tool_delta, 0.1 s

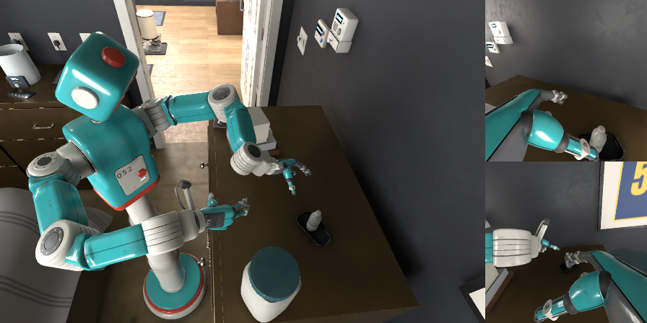R -9 471 306, 18 49 85, 98 0 -21, 63, tips 10 -7 81, 16 69 82, 4 70 83, -7 26 43, -14 25 39. L 173 526 398, 64 62 -45, -57 1 -82, 63, tips 10 8 81, 16 -70 82, 4 -70 83, -6 -26 43, -14 -26 40. Camera 691, 4 75 66, 100 -5 0

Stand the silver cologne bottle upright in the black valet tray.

done
